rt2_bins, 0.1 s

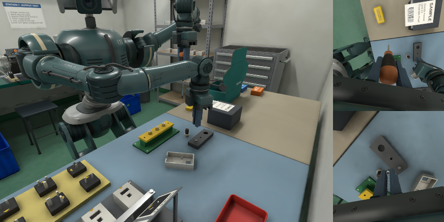R 472 114 80, 0 -1 -100, 88 -48 0, 8. L 326 219 265, 0 -1 -100, 94 -34 0, 29. Base. Camera 775 -405 413, -59 68 -43, 76 65 -1

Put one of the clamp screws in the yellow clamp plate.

0 112 125 128 128 128 128 255 128 128 128 128 128 128 255 128 128 128
